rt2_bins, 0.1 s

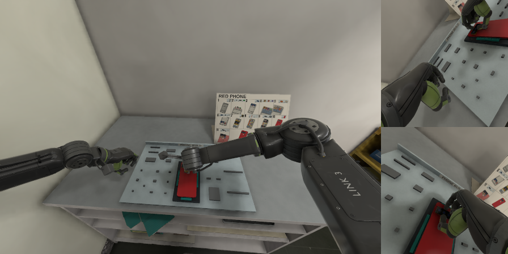R 476 51 36, 0 9 -100, 100 -1 0, 7, tips 18 31 106, 18 62 108, 6 43 68, -10 41 61, -22 40 55. L 421 299 71, 0 0 -100, -90 43 -1, 5, tips 17 -32 107, 18 -61 108, 6 -43 75, -10 -40 67, -21 -39 60. Base. Camera 109 9 559, 79 5 -61, 7 -100 0

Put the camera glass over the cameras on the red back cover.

0 128 128 126 128 128 128 244 128 128 128 128 128 128 128 128 128 128 128 128 128 128 128 128 128 128 128 128 128 241 128 128 128 128 128 128 128 128 128 128 128 128 128 128 128 128 128 128
